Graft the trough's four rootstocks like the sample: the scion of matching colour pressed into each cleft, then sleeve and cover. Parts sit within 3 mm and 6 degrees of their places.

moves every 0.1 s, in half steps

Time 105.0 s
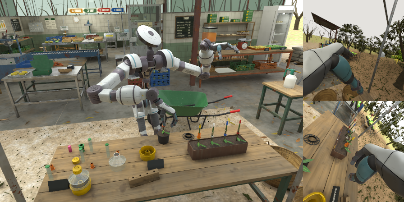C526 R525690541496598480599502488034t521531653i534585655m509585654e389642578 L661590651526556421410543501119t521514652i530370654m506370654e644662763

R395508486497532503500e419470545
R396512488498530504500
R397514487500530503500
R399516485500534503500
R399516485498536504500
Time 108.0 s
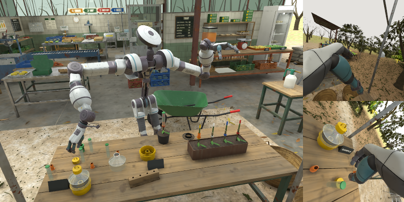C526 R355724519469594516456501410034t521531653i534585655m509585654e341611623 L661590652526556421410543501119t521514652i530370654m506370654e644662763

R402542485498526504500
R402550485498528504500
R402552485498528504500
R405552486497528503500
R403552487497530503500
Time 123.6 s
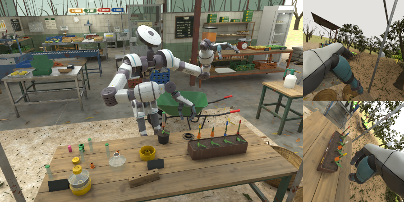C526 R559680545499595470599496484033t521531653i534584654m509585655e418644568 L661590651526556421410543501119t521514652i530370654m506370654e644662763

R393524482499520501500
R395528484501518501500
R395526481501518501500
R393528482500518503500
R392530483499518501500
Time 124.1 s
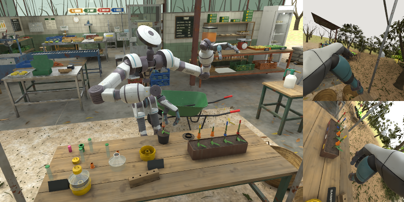C526 R527687540493595470594496466033t521531653i534584654m509585655e393643576 L661590651526556421410543501119t521514652i530370654m506370654e644662763

R393528482499518501500e412478546
R393528482499516501500e416472547
R395528484501516501500e420472549
R395532484501518501500e425474551
R395528481499518501500e429470552
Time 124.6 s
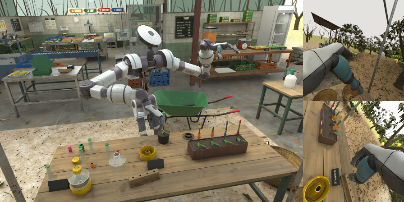C526 R499694536488595471588496452033t521531653i534584654m509585655e371636589 L661590651526556421410543501119t521514652i530370654m506370654e644662763

R393528482499516501500e431466555
R393528482499516501500
R393528482500518500500
R393530482501518501500
R393528482500518503500
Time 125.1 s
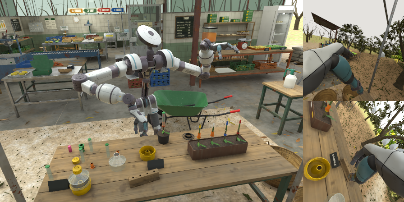C526 R470702531483595473579496439033t521531653i534584654m509585655e355627604 L661590652526556421410543501119t521514652i530370654m506370654e644662763

R395528481499518501500
R395528481499516501500
R393530482500516500500
R393528482500518500500
R393528482499518501500
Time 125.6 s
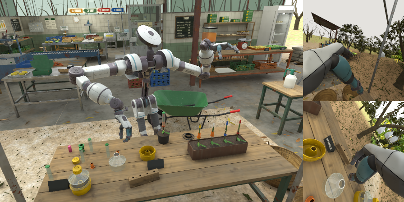C526 R442709526479594475568496427033t521531653i534584654m509585655e345616616 L661590652526556421410543501119t521514652i530370654m506370654e644662763

R395530484499516501500
R393530482499518501500e482476531
R395532481499520501500e484488530
R395536481499522501500e490488519
R402552485501520501500e495494510
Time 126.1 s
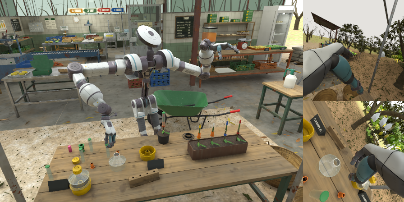C526 R413719522474594479555496417033t521531653i534584654m509585655e341611624 L661591651525556421410543501119t521514652i530370654m506370654e644663763

R408550480499514501500e497496505
R416576489501508501500e502512496
R424578487499508501500
R431582489499510501500
R437584489499510501500
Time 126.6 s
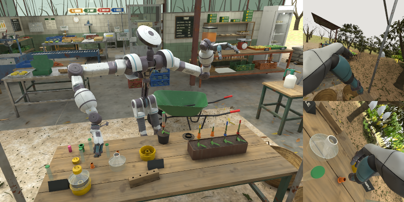C526 R391736518471594481546496411033t521531653i534584654m509585655e341613623 L661590651526556421410543501119t521514652i530370654m506370654e644662763

R450570491499508501500
R465550494499506501500
R482528497
hold
R500500500
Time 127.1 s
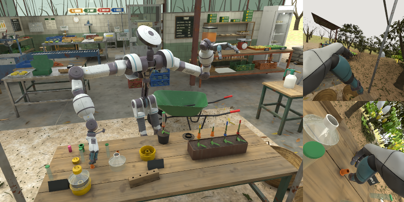C526 R383748517470594482542496409033t521531653i534584654m509585655e343618619 L661590651526556421410543501119t521514652i530370654m506370654e644662763

R501498499500500500500
hold
hold
R500510500
R500522500
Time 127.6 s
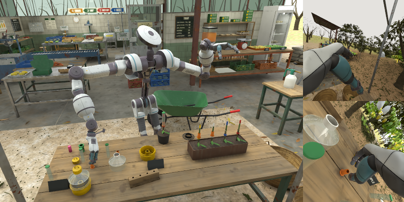C526 R383748517470594482542496409033t521531653i534584654m509585655e343618619 L661590651526556421410543501119t521514652i530370654m506370654e644662763

R500534503
R499544501t500501500i500501500
R499542501t500504500i500497500m500496500
R500534500t500505500i500496500m500495500
R500520500m500495500
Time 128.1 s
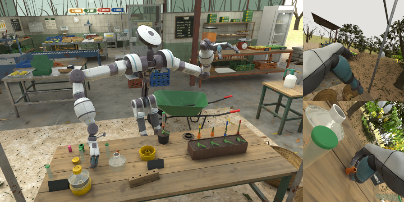C526 R383758517470594482542496409028t521534653i534582654m509582655e346623615 L661590651526556421410543501119t521514652i530370654m506370654e644662763

R501510501t500504500i500496500m500495500
Rt500503500i500496500m500495500
Rt500503500i500496500m500495500
Rt500504500i500496500m500495500
Rt500504500i500496500m500495500
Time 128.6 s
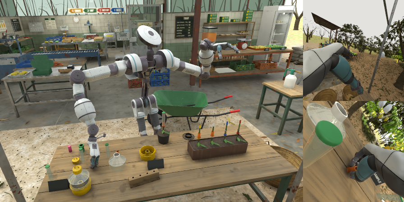C526 R383759517470594482542496409018t521538653i534577654m509575655e347624614 L661590652526556421410543501119t521514652i530370654m506370654e644662763

Rt500504500i500496500m500494500
Rt500499500i500495500m500500499
Rt500502499i500499500m500498499
R500490500t500507498i499499499m500497498
R500472500t501512497i499498499m499494498
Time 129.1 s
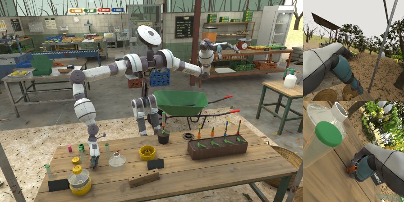C526 R383758517470594482542496409014t522539653i534574655m509573655e346623615 L661590651526556421410543501119t521514652i530370654m506370654e644662763

R511446501t501510498m499495499
R525424504500498500500m499496498
R543408507500496500500t500507498
R553404509500494500500i499496498m500496498
R563406511501492499500t500508497i499495498
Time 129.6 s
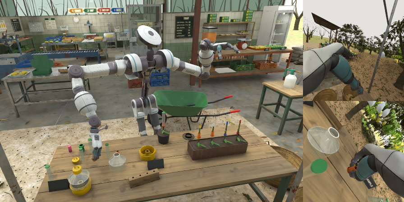C526 R391739518470594481544495410012t522541653i534574655m508572654e342614621 L661590652526556421410543501119t521514652i530370654m506370654e644662763

R566410511501492499500t500510497m500495498e487478525
R572418512500494500500t500511497i499494498
R580426512500494500500
R590440517503490500500t501509498i499495499
R600450516500486500500t501508498m500496499
